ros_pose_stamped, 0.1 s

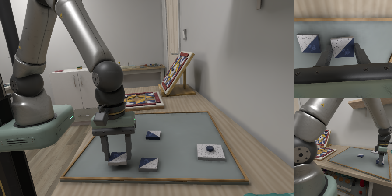R 420 -303 43, 0 0 -100, -100 7 0, 51. Base. Camera 502 -781 337, 2 96 -27, 100 -4 -7
pose: {position: {x: 0.4199, y: -0.3027, z: 0.0433}, orientation: {x: -0.683, y: 0.730, z: 0.000, w: 0.000}}
gripper: {position: 0.0509}
base: {forward: 0.0000, left: 0.0000, turn_left: 0.000}

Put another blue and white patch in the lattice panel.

pose: {position: {x: 0.4226, y: -0.2750, z: 0.0663}, orientation: {x: -0.717, y: 0.697, z: 0.000, w: 0.000}}
gripper: {position: 0.0489}
base: {forward: -0.0001, left: 0.0002, turn_left: 0.000}
